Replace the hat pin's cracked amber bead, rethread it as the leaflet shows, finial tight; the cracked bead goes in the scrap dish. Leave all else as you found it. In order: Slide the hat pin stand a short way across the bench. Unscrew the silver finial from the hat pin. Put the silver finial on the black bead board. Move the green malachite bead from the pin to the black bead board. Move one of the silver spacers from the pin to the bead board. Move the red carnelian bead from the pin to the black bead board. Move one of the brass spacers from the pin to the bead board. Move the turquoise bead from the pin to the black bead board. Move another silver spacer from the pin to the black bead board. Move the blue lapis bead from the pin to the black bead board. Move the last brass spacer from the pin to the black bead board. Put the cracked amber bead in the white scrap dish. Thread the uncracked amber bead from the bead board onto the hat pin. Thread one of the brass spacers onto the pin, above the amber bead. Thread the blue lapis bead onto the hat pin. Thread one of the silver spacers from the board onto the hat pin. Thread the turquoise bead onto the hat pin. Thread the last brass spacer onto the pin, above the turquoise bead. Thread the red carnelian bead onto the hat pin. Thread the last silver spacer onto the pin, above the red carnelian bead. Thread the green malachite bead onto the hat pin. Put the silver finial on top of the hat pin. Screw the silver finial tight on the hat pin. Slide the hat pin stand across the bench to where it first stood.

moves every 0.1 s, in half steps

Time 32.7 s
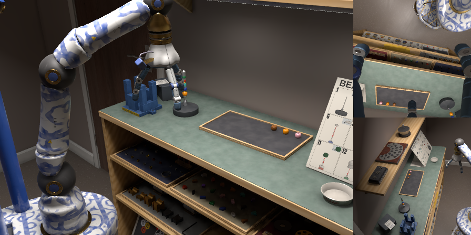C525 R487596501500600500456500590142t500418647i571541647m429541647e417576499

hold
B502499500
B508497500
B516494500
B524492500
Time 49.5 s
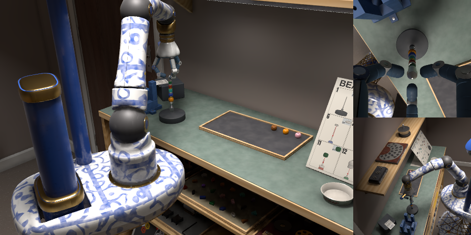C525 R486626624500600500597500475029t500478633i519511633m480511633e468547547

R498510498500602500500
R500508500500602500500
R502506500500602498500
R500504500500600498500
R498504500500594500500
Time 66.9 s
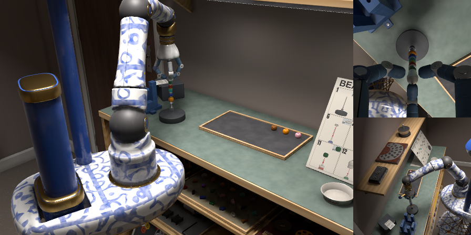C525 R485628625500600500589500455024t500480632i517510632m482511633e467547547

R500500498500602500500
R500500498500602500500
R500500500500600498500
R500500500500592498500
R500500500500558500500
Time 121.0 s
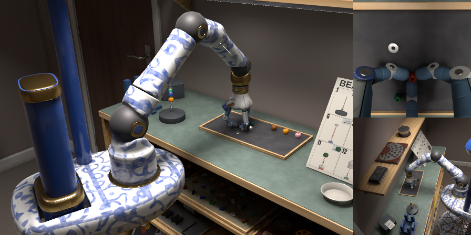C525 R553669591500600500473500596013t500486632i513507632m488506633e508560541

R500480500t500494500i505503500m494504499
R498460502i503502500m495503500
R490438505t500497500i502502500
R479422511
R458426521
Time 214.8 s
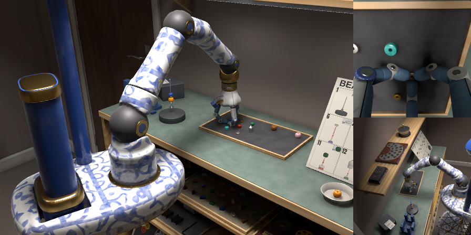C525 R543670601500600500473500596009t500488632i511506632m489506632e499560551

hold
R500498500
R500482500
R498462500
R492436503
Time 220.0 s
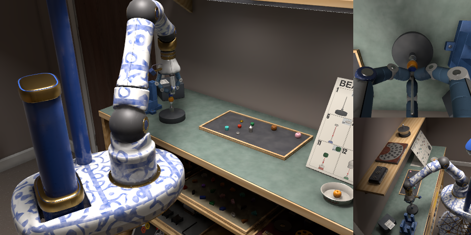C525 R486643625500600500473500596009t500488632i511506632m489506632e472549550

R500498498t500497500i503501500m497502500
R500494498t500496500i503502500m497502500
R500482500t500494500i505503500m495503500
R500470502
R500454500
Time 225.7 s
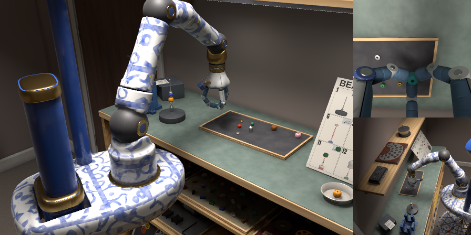C525 R529646595501600500473500596010t500487631i512506632m489506631e486546538

R428446549
R428446549
R430448549
R430448549
R428448549
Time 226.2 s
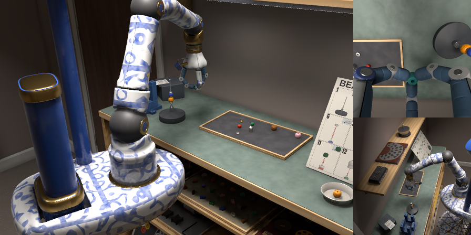C525 R509631608501600500473500596010t500487631i512506632m489506631e477544538

R428452549
R426456551
R426470551
R428486549
R441498540
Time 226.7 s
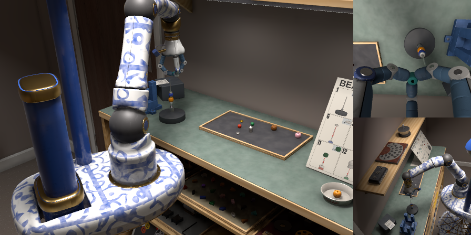C525 R489623622500600499473501596010t500487631i512506632m489506631e471545543

R460504525
R481502511
R496500504
hold
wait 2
R502504498
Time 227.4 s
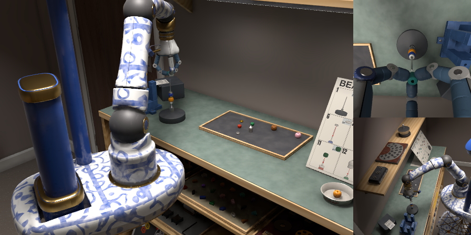C525 R485624625500600500473500596010t500487631i512506632m489506631e470546546

R502508498
R500508498
R500508498
R500510498
R500510500
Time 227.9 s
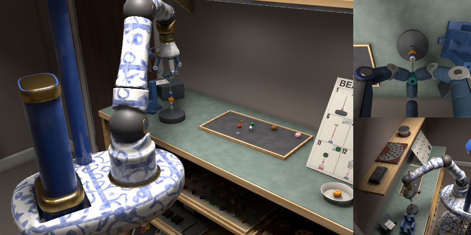C525 R486626624500600500473500596010t500487631i512506632m489506631e471547546

R500508500
R500508500
R500508500
R500508500
hold
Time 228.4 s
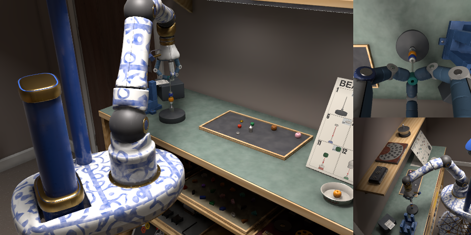C525 R486629624500600500473500596010t500487631i512506631m489506631e471547547

R500502498
hold
hold
R500514498
R500528498
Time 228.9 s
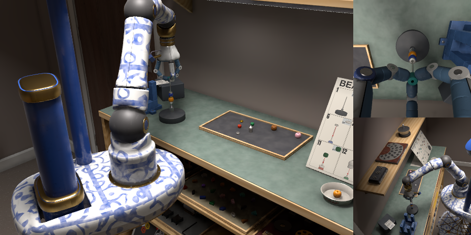C525 R486630624500600500473500596010t500488631i512507631m489506631e471547547

R500540500
R498546498
R498540498
R500530498
R500516500t500505498i491494493
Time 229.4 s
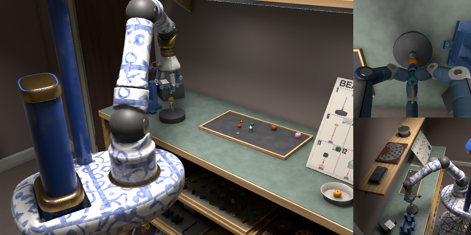C525 R486641624500600500473500596010t500488631i512507631m489506631e472549550

hold
hold
hold
Rt500503498i495497496m505498497
R500502498t500500499i499500500m501500500
Rt500499500i501500500m499500500
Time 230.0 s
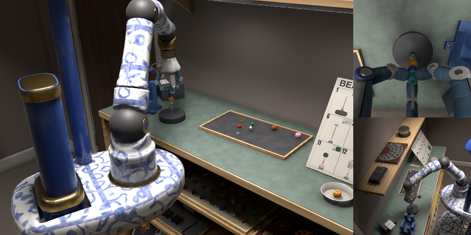C525 R486642624500600500473500596012t500487631i512507632m488507632e472549550

Rt500498500i501500500m499501500
R498498500t500498500i502501499m498501499
R500494500t500497500i502501499m498501499
R500484500t500495500i504502500m496502500
R500472500t500496501i503502501
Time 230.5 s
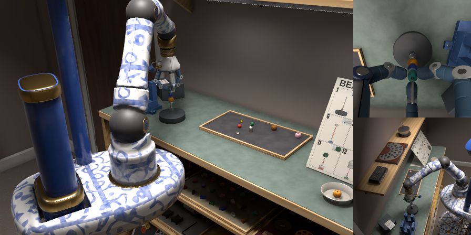C525 R486639624500600500473500596020t500482632i516509631m484509632e472549549

R500458500t500497501m497502501
R500446500i501501501
R500448500
R504458498500502500500
R525470494500512500500
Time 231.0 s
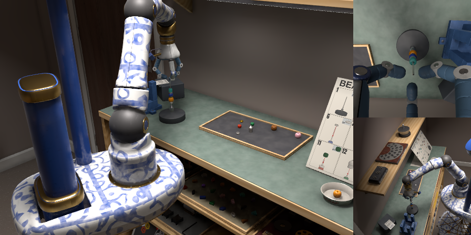C525 R487627624500600500475500597024t500480633i517510632m482510632e471547546

R547482487500524500500
R570502481500530500500e512500499
R586518476500530500500e518504503
R588530474500530500500
R586536474500530500500
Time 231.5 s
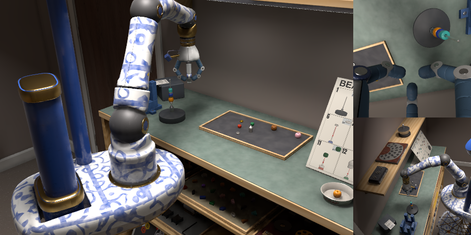C525 R508630618500600500503500600024t500480633i517510632m482510632e475547546

R586540474500530500500
R584540476500530498500
R586540474500530498500
R586540474500530500500
R584540476500530500500
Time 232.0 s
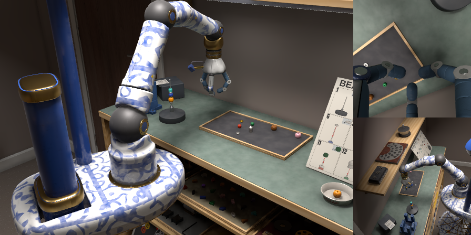C525 R532642611499600500532500595024t500480633i517510632m482510632e485552549

R584540476500530498500
R584540474500528498500
R582542476500530498500
R572552479500530498500
R553558484500528498500
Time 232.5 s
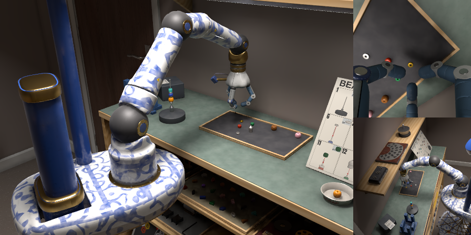C525 R553655605499600499557501582024t500480633i517510632m482510632e497561553

R531552490500530498500
R512538495502528498500
R502522498502518500500
hold
hold
hold
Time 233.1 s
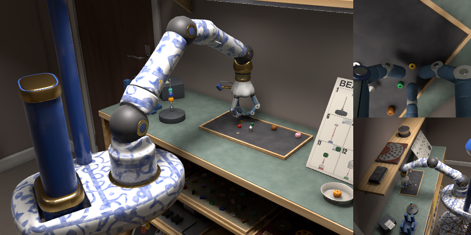C525 R556662604499600500570500571024t500480633i517510632m482510632e500566555

hold
hold
R500514500t500501500m501500500
R498530502
R498536502
R498532500
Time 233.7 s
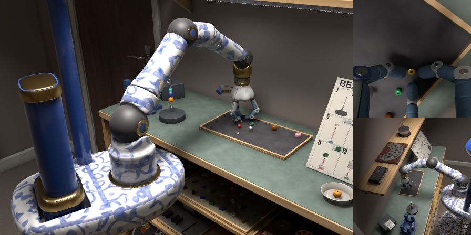C525 R556667605500600500570500571023t500481633i517510632m483510632e501568557

R500518498
R500506500
hold
hold
Rt500502500i498499500m502499500
Rt500505500i496498500m504497500
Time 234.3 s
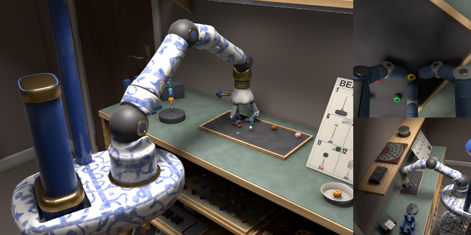C525 R556670605500600500570500571021t500482633i516510633m484510632e502569557

hold
Rt500504500i496497500m504497500
Rt500504500i496497500m504498500
Rt500504500i496497500m504498500
Rt500504500i496498500m504498500
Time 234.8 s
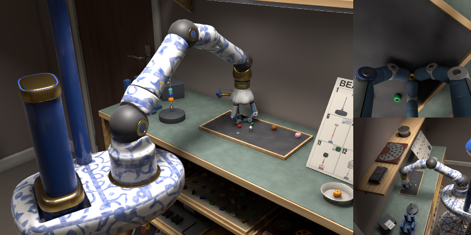C525 R556670605500600500570500571009t500488633i511506633m489507633e502569557

Rt500499500i498499500m499500500
Rt500501499i497499498m503498498
Rt500503497i495498496m505497496
hold
Ri496498497
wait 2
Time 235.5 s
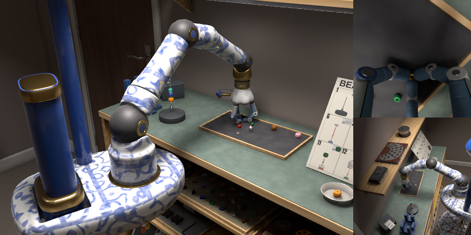C525 R556670605500600500570500571008t500488632i510506632m489506632e502569557

R500482500
R498462500500498500500
R492438501500492500500
R479422507500486500500
R459424513500478500500
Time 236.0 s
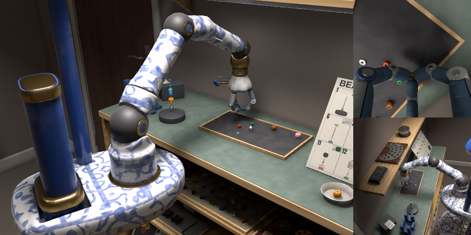C525 R552655606500600501564500577008t500488632i510506632m489506632e498563554

R437434517498472500500t500504498i495497497m505496496
R424444521498468500500t500504497i495497496m506496495
R418452524500468500500
R418454524500468500500
R418454524498468502500e457476491
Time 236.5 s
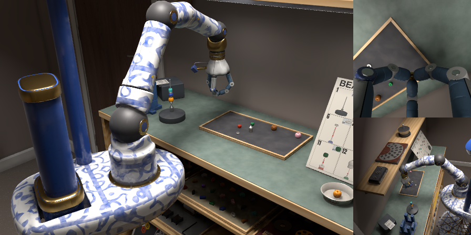C525 R531640612501600500538499592008t500488632i510506632m489506632e486553549

R418454524498468502500
R418454524500468502500
R418454522500468502500
R418456522500470500500
R416458524498470500500
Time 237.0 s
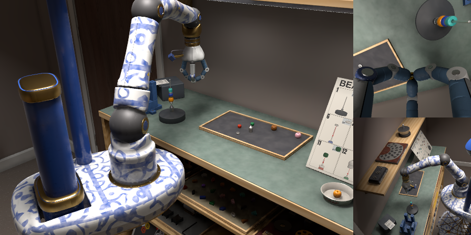C525 R508628618501600500509500600008t500488632i510506632m489506632e476547545

R414464526498468502500
R416478526500468502500
R418490522500468502500
R437498517500468502500
R459502513500470500500
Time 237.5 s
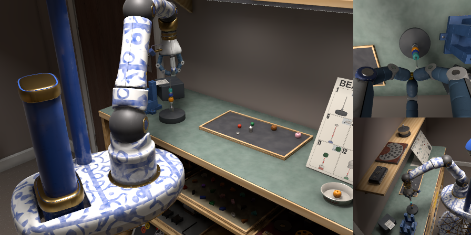C525 R487624624500600500478500598008t500488632i510506632m489506632e470546546

R482504505500482500500
hold
hold
R500498500
R500500500
R500504500
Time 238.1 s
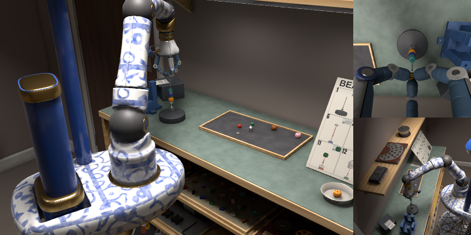C525 R485624624500600500473500596008t500488632i510506632m489506632e470546546

R500508500
R500510500
R500510498
R500510498
R500510500
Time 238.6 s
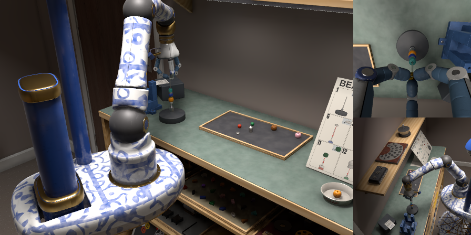C525 R485627624500600500473500596008t500488632i510506632m489506632e470546546

R500510500
R500510500
hold
hold
hold
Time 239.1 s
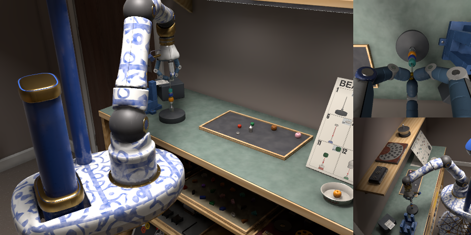C525 R485629624500600500473500596008t500488632i510506632m489506632e470547547

R500518498
R500536498
R500540500
R500534500
R500520498
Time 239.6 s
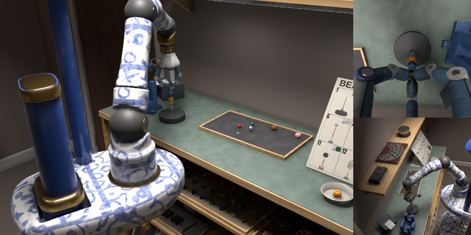C525 R485637624500600500473501596008t500488632i510506632m489506632e471548549

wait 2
R500500498t500503498i496497497m505496496
Rt500501499i499499499m502499499
R500502500t500499500i501500500m499500500
Rt500498500i501501500m499501500
R500498500t500497500i502501500m498501500
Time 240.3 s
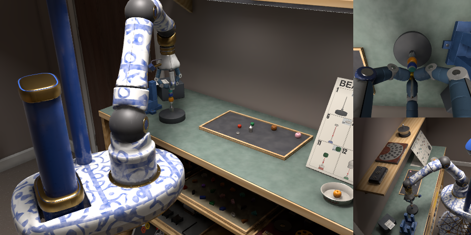C525 R485638624500600500473500596009t500488632i510506632m489507632e471548549

R500494498t500497500i503502500m497502500
R500480500t500494500i506503500m495503500
R500464500i505503500
R500452500
R504448498
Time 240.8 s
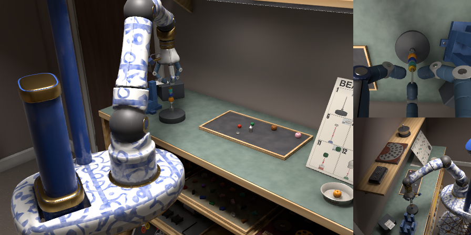C525 R485630624500600500473500596022t500481632i516509632m484510632e470547547

R527464488
R552482474
R573502465
R581520460
R581530460
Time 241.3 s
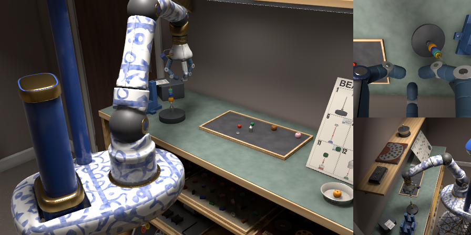C525 R500628617500600500473500596023t500481632i517510632m483510632e475545542

R581534460
R581538460
R579540460
R579540460e526510504
R579538460
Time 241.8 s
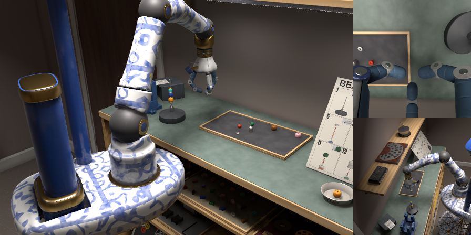C525 R523638606500600500473500596023t500481632i517510632m483510632e483547542

R579538462
R579540460
R577540459
R577542461
R567550467
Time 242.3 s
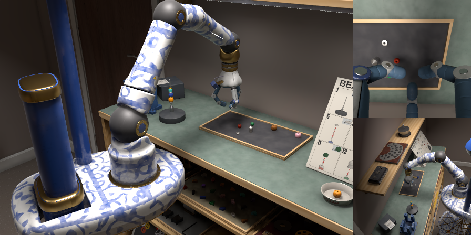C525 R545650595500600500473500596023t500481632i517510632m483510632e494552543

R552558474
R529552484
R512540495
R502520498
hold
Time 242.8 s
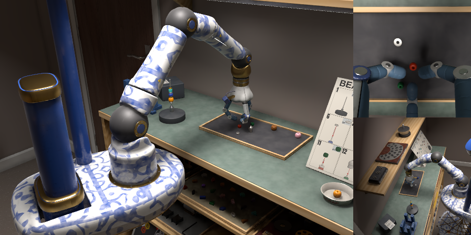C525 R553662591500600500473500596023t500481632i517510632m483510632e501557545

hold
R500500500
R500504500
R498516502
R498528502
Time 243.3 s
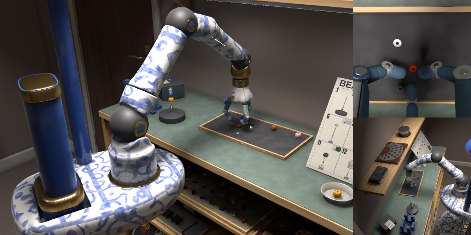C525 R552664591500600500473500596023t500481632i517510632m483510632e501558545

R498532502
R498530500
R500518500
hold
hold
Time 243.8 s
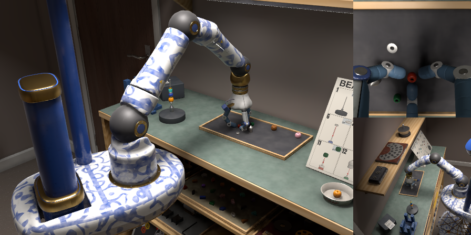C525 R552670592500600500473500596023t500481632i517510632m483510632e503560547

hold
Rt500505500i496498500m504498500
hold
Ri496498500m504497500
Rt500504500i496498500m504497500
Ri496498500m504497500
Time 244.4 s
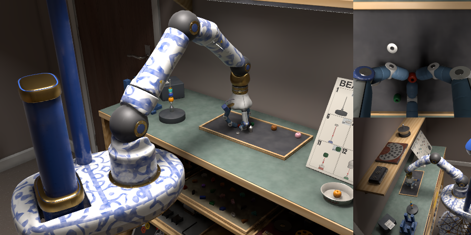C525 R552670592500600500473500596013t500486632i513508632m488507632e503560547

Rt500501500i496497500m504498500
Rt500500499i498498498m502499498
Rt500504497i494496495m506497495
Rt500507495i490495492m510495492
hold
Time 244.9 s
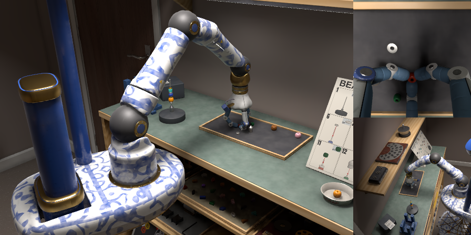C525 R552670592500600500473500596009t500487631i511506632m489506632e503560547

hold
hold
R500482500i491494493
R498460500
R490436503
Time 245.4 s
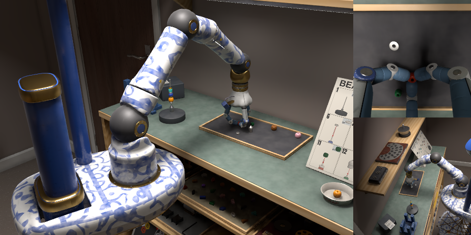C525 R552665592501600500473500596008t500488631i511506632m490505631e501558545

R479422511
R460424521
R442436530
R427446535
R423452537
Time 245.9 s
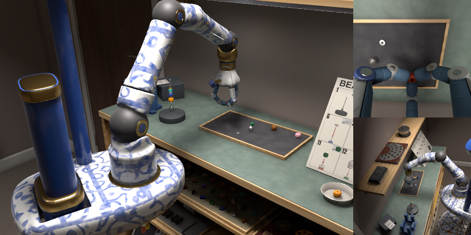C525 R539646598501600500473500596008t500488631i511506632m490505631e490550542

R423456539
R423456539
R423454539500500502500
R423454539
R423454539
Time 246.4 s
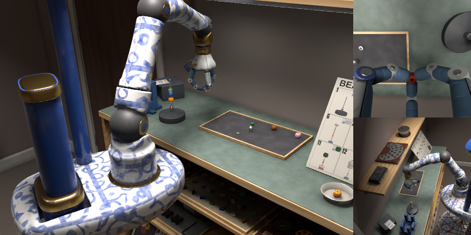C525 R517634609501600500473500596008t500488631i511506632m490505631e480546541

R423456541
R421458538e467498510
R421462538
R419476540
R425492539
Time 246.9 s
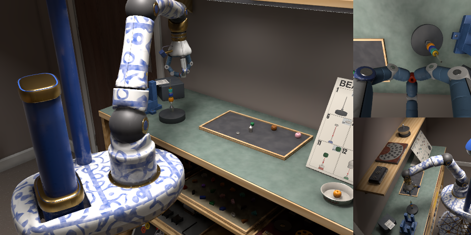C525 R497624619500600500473500596008t500488631i511506632m490505631e472545543

R440500532
R461502519
R481502509
hold
R500500500
